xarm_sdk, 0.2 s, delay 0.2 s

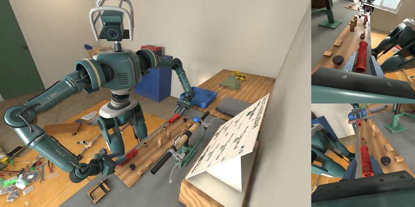R 310 -269 54, -1 92 -40, 100 0 -1, 40. L 310 278 51, -1 -92 -40, -100 1 0, 40. Base. Camera 769 -539 656, -56 67 -49, 77 64 0
right.set_servo_cartesian([309.7, -269.2, 54.2, -178.9, -66.7, 89.1])
right.set_gripper_position(306)
left.set_servo_cartesian([309.6, 277.8, 50.9, -179.6, -66.5, -91.0])
left.set_gripper_position(311)
base.move(0.0, 0.0, 0.0)

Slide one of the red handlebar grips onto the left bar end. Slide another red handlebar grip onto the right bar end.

right.set_servo_cartesian([313.0, -239.8, 38.7, -178.9, -66.6, 89.1])
left.set_servo_cartesian([309.4, 248.0, 37.6, -179.6, -66.5, -90.5])
